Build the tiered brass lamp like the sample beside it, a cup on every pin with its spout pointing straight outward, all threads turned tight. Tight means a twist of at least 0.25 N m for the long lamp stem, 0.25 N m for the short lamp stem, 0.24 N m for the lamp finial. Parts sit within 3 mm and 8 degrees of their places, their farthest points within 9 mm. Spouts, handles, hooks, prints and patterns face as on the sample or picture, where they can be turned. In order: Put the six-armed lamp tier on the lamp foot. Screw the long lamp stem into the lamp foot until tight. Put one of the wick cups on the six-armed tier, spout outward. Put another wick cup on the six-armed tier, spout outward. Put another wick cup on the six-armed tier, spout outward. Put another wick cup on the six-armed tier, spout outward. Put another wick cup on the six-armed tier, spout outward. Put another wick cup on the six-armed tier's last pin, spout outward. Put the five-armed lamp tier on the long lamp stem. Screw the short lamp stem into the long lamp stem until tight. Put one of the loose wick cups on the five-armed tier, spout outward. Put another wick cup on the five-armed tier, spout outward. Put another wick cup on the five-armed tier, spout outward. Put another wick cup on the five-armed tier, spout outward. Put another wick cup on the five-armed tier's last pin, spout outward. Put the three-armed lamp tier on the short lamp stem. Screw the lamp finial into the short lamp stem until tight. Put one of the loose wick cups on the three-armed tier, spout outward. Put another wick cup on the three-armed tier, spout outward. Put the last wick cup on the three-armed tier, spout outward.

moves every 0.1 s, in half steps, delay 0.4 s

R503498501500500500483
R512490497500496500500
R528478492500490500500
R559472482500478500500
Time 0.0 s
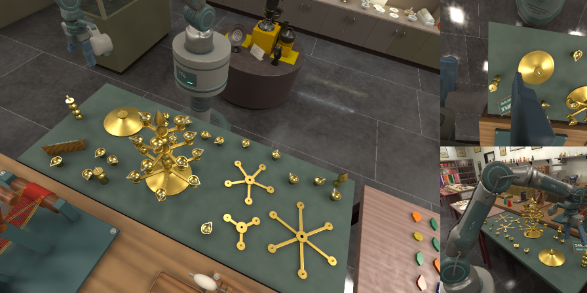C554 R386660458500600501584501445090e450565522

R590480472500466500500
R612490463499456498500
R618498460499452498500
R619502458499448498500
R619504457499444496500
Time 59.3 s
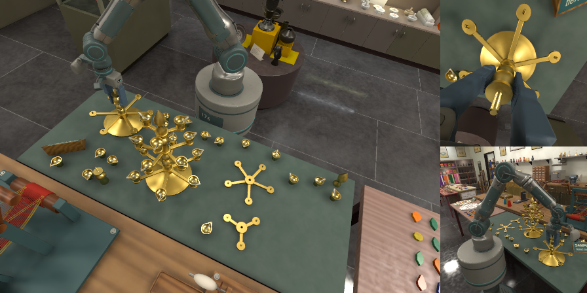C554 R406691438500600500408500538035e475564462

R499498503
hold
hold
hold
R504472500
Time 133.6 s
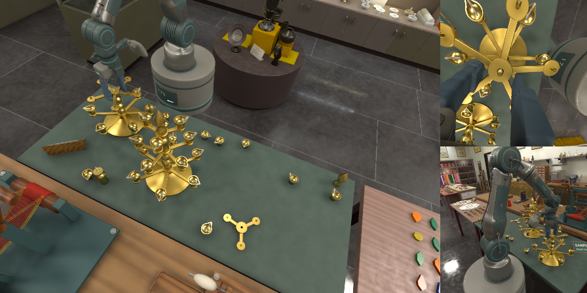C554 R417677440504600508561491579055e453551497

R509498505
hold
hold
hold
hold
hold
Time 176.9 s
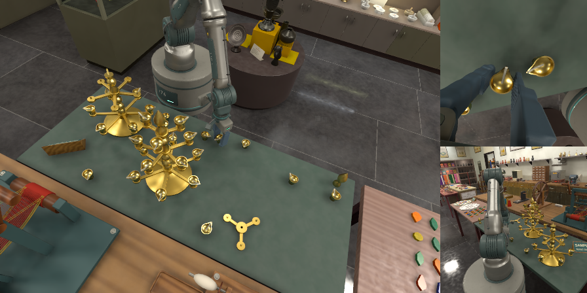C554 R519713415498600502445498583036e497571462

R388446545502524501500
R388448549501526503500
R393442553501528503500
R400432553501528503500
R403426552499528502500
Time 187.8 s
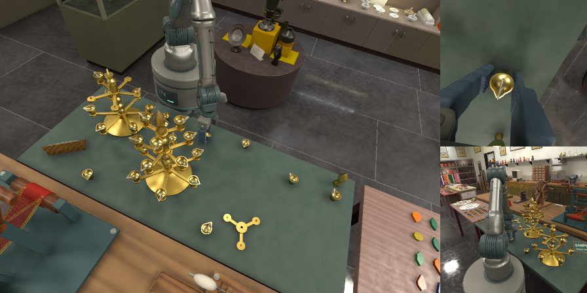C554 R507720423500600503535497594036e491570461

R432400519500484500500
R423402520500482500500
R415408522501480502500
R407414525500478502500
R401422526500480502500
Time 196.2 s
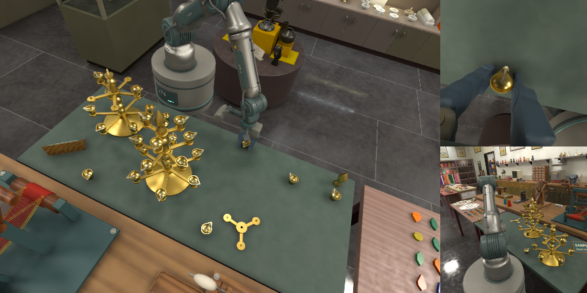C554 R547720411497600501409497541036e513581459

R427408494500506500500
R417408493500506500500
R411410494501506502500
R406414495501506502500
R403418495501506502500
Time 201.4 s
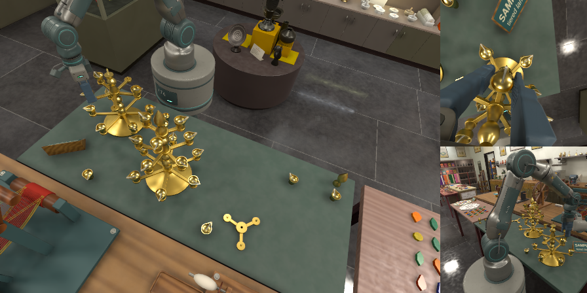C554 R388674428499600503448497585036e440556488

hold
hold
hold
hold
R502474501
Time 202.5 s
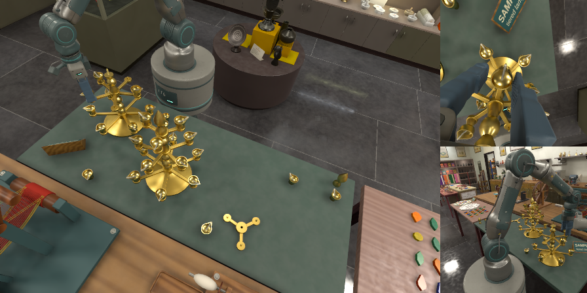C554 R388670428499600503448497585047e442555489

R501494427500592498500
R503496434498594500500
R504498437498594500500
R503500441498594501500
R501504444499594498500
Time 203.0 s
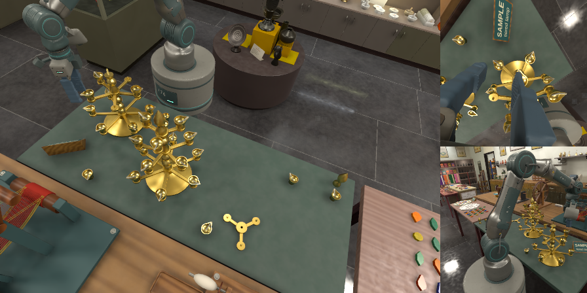C554 R388661416500600504495496600050e440558484

R501506447499592498500
R501510448499592499500
R501512450499594502500
R502516453500594500500
R502518455498594499500
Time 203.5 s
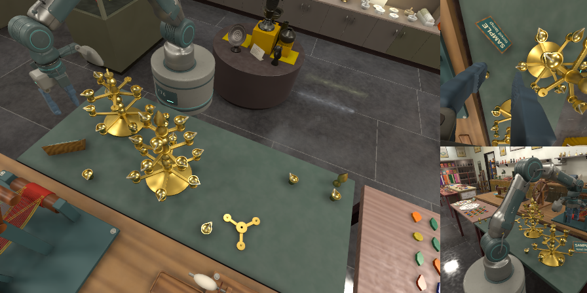C554 R388661399503600502572497570050e436564473

R500522456498594500500
R501526458498594500500
R502530460498594500500
R501532462500594500500
R500532464500592500500
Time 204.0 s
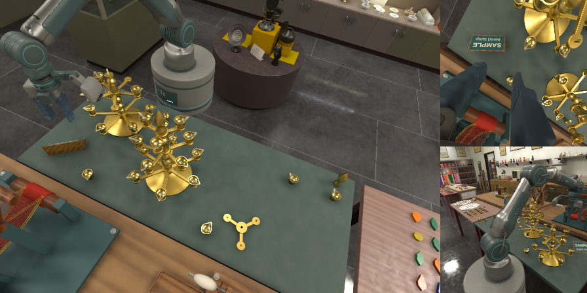C554 R388665386503600500600497492050e434571464

R499538467500592500500
R501540468499594502500
R501542469497594501500
R501544471497594501500
R500548474500594500500
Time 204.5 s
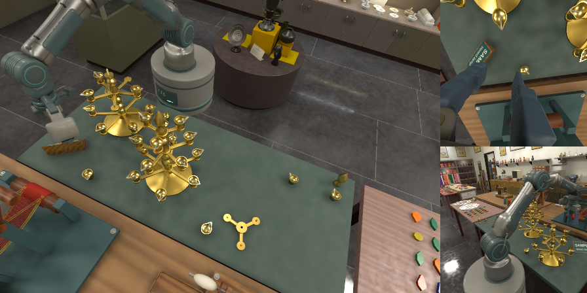C554 R388673375502600499560498420050e432579456

R499550472500594500500
R500556471500594500500
R501560474500592500500
R501568478500590500500
R500570482498586501500
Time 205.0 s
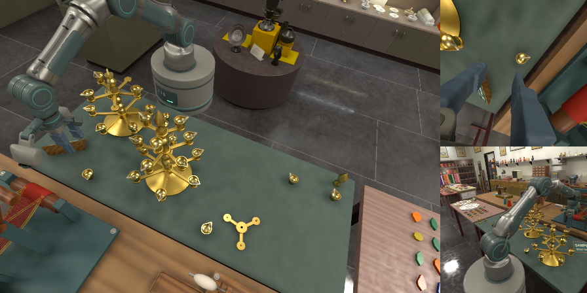C554 R388685367499600498480498402050e430588448

R499564489499570502500
R500550496500548500500
R500526500500526500500
hold
R501496503
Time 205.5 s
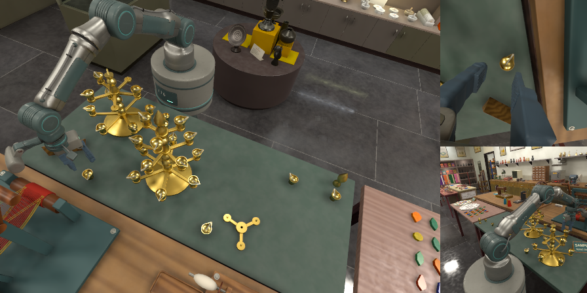C554 R388703360498600500414498448050e428601440

hold
hold
hold
hold
R499496504
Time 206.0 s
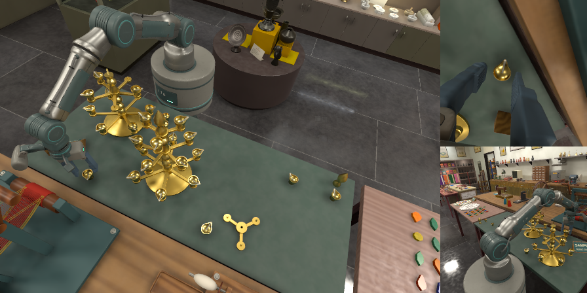C554 R388710359498600500405498470050e428605438

hold
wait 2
R503510503
R505526504499500502500
R503540503
R501544503500500500494
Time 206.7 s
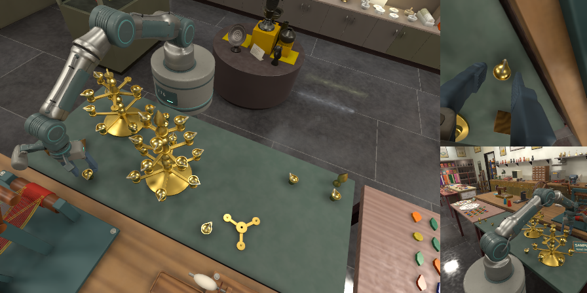C554 R388710359498600500405498469050e428605438

R503536503
R505520504
hold
hold
hold
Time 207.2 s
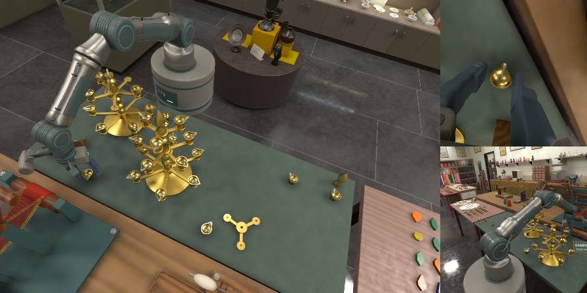C554 R388718360497600500405498469050e427608436

R501498503500500500489
hold
hold
hold
hold
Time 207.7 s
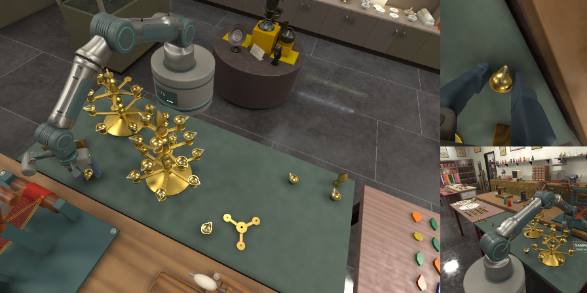C554 R389720360497600500405498469040e427610436

hold
R501476504
R503448511
R510416526
R518400542500502500500
R523392554500504500500
R526392563
R530398572501504498500
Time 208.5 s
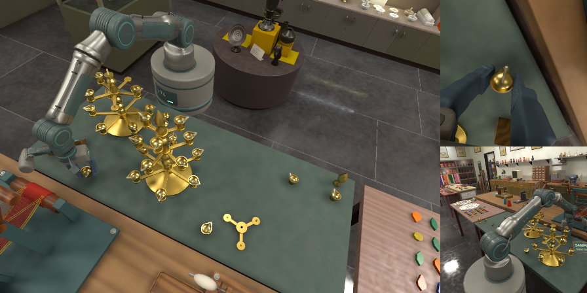C554 R389714361497600500405497469036e428606437

R532404581
R536414588502504499500
R539422595
R540432599502504501500
R542440603502504499500
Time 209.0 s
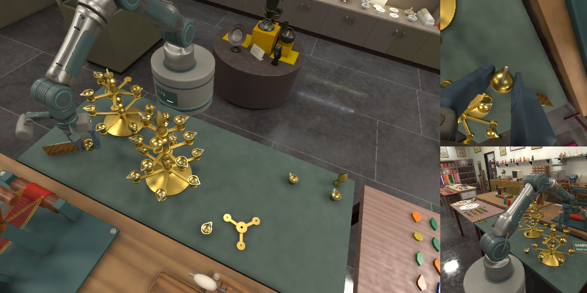C554 R396688376497600499404497472036e434582452

R541450600502504499500
R538462593502504499500
R528486569
R516508543
R508512518
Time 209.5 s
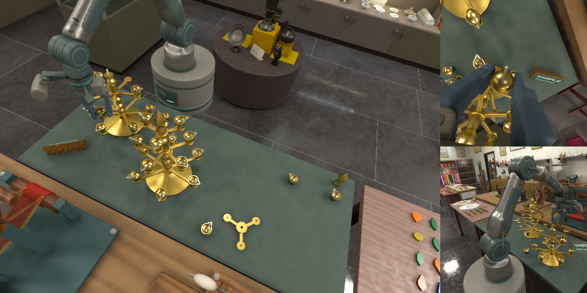C554 R406670401497600499403497475036e445561474

R502504507
hold
hold
R499500504501506506500
R499502504501510513500
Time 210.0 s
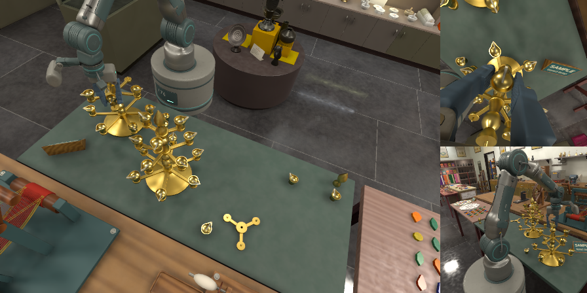C554 R411669413498600500403498476036e450555486

R501506504500508510500
R501508504
R500512502
R500512502
R502512502
R502512502
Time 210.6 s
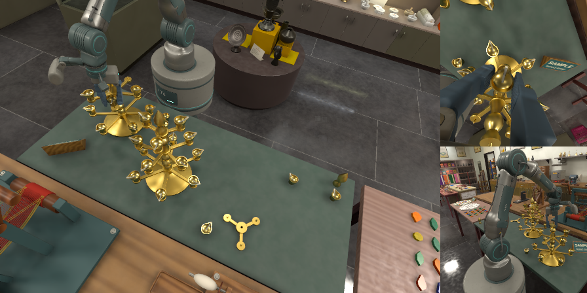C554 R411669413492600501402492481036e451554486

hold
hold
hold
R500500502500500502511
hold
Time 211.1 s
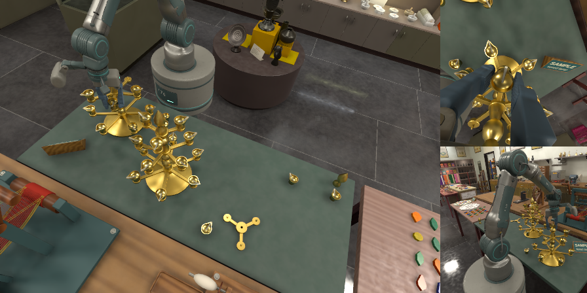C554 R411673413492600501402492481036e451555484

R498500502
R498498502
R498496502
hold
hold
hold
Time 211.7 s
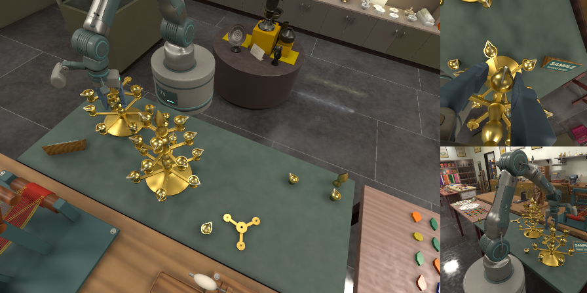C554 R411673413491600501402492481047e450555484

R502476502
R502452502500498500503
R506422499500492500500
R513406496500482498500
R524394491501466496500
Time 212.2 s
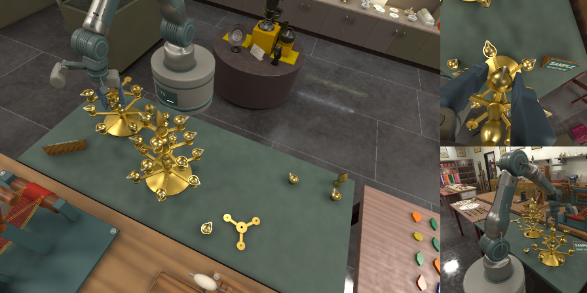C554 R410673413491600501402492481047e450555484

R536392486500452494500
R549396478500442494500
R559404476500440496500
R561418475500444496500
R557434477501454496500
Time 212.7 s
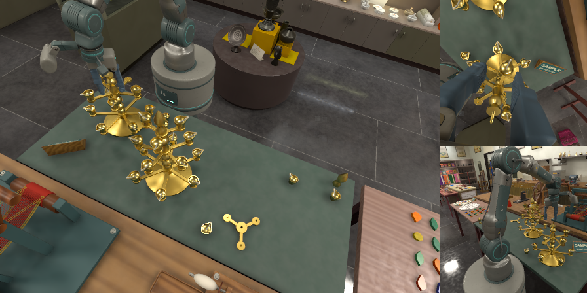C554 R414651412493600500407493464050e455552492

R540466482501468496500
R526494489500482497500
R512506495502492499500
R504502502500498500500
R500500503
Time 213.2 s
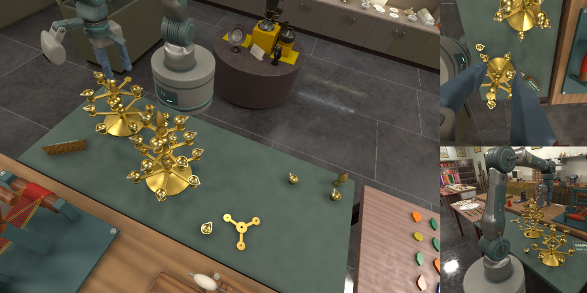C554 R428630405497600498434496425050e459550496

hold
hold
hold
B500503500
B498511500
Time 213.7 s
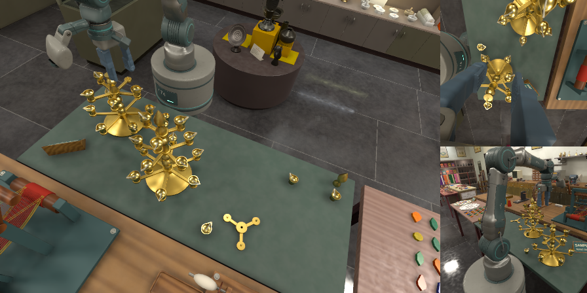C554 R430631404498600498438497422050e460550495

B496523500
B494535500
B493546500
B491555500
B490562501
B489566501
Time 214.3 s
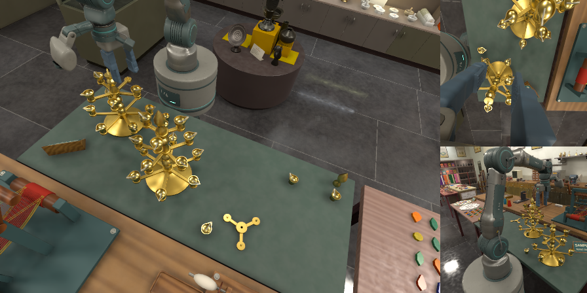C554 R435631402499600498438497422050e464550493

B489568500
B489566500
B490562500
B491556501
B492549501
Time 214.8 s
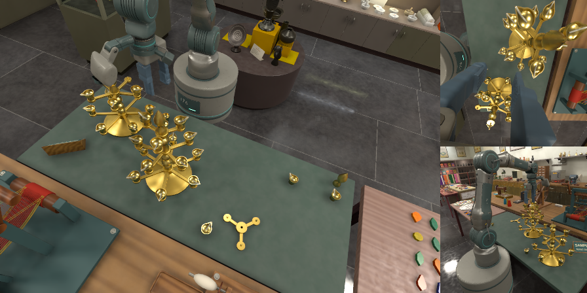C554 R464631389498600498438497422050e490550482

B494539500
B496527500
B498514500
hold
hold
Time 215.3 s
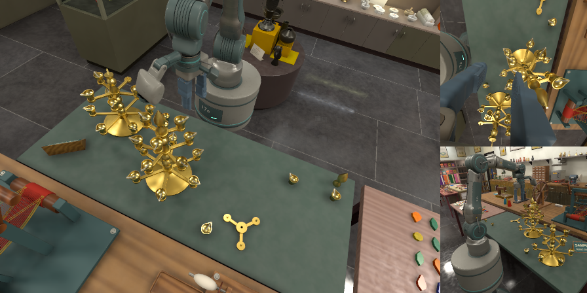C554 R492631377498600498438497421050e519551469

hold
hold
hold
hold
R500496500
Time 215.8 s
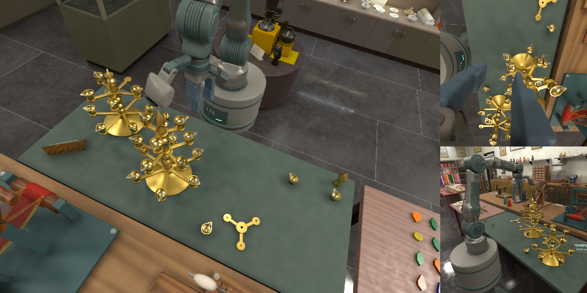C554 R496631375498600498438497422050e526551466

R504492486500494500500
R509492470500486500500
R518512444500474500500
R523536419500464500500
R527556405500454500500
R527562402498448501500
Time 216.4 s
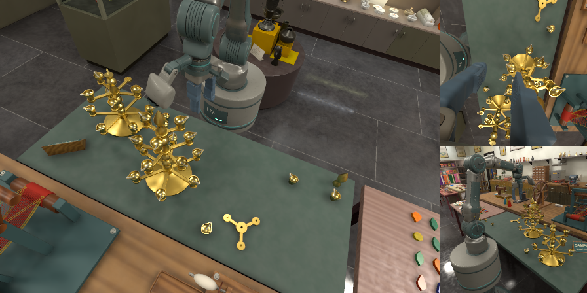C554 R497630374498600498439497421050e526551465

R527568406497444499500
R528572409497442499500
R525580413498440498500
R524584417498438500500
R521590424498438500500
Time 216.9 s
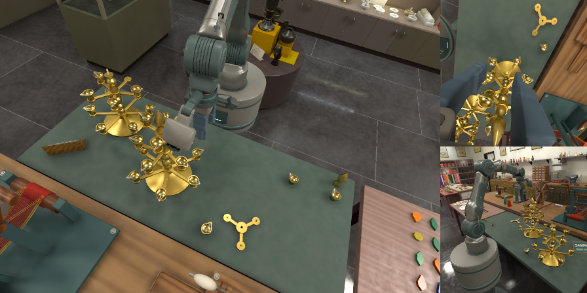C554 R502641353499600499469498405050e524558446

R519594430496438500500
R517600436496440499500
R515604440498444499500
R514606444498448499500
R513608449497452501500
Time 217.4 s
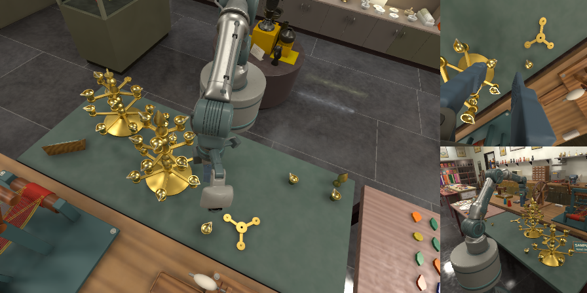C554 R509662330500600499523499403050e523575423

R511606456497456500500
R511602461497464500500
R508582473497474500500
R504558486497484500500
R500526497
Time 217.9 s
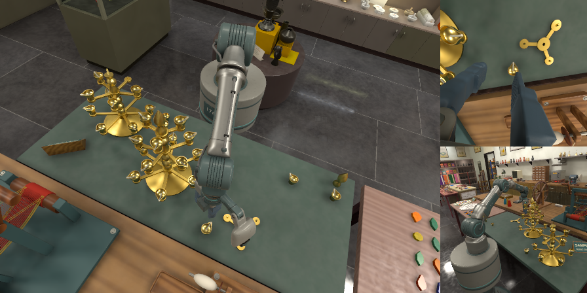C554 R513690315501600499567499425050e524596406

R498508501
R500496503500500500500
R500496503
hold
R500500503
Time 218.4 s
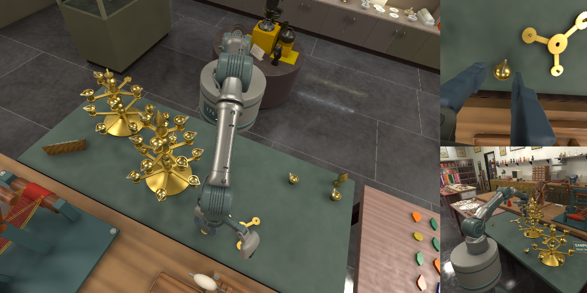C554 R515709308501600499581498441050e524611398

R498510504
R498524504
R498540504
R498546504500500500494
R496536505
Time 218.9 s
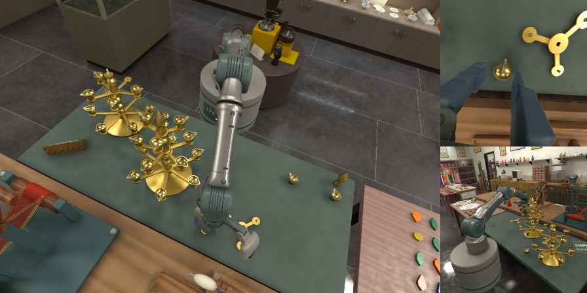C554 R515709308501600499581498441050e524611398

R496518505
R497506507
R498500504
hold
R500496503497500500489
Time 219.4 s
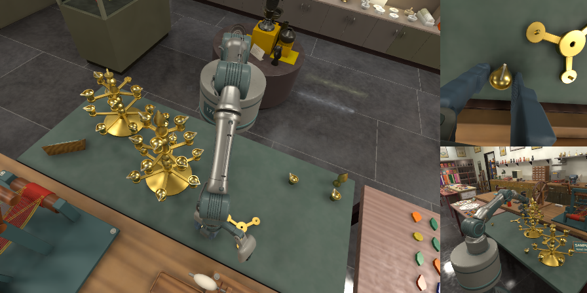C554 R515719308501600499581498441044e523616396

hold
R500496503500500500500
hold
hold
hold
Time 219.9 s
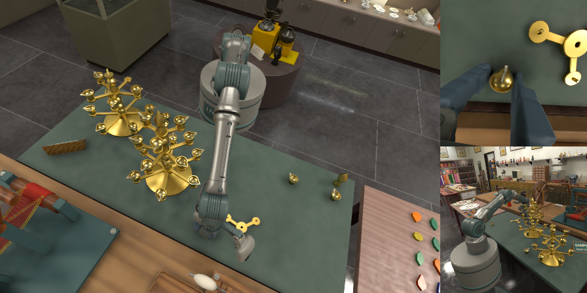C554 R514720308502600499581498442044e523616396

hold
hold
hold
hold
R500472507
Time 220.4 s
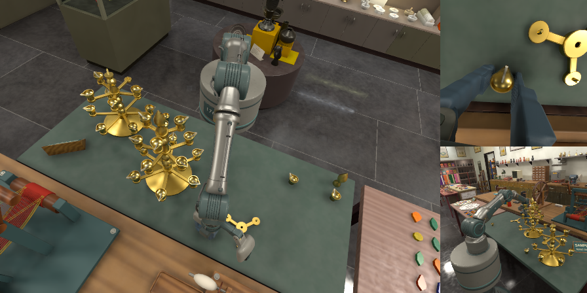C554 R514720308501600499581498442036e523616396

R503446515500498500500
R510420537500492500500
R518412563500488500500
R522406582500486500500
R524410592500484500500
R522418597500482500500
R521422601502480499500
